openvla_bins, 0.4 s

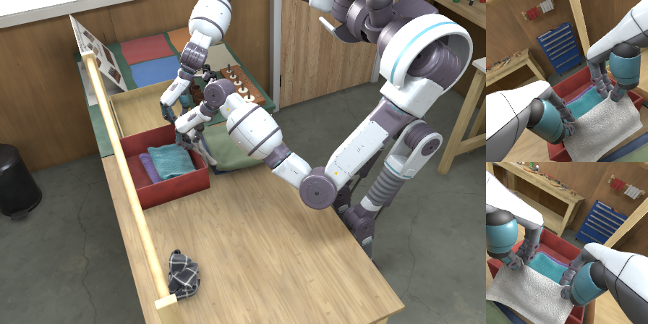R -242 -156 1654, 12 77 63, -88 38 -29, 0, tips 20 45 153, 32 64 155, 6 66 155. L -185 -73 1569, 3 62 79, 95 -26 17, 1, tips 24 -45 154, 33 -66 156, 6 -67 152. Base. Camera 1221, -4 -71 -71

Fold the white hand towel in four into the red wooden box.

107 150 141 134 138 118 0 128 128 128 128 128 128 128 128 128 107 150 140 135 139 117 0 128 128 128 128 128 128 128 128 128 128 128 128
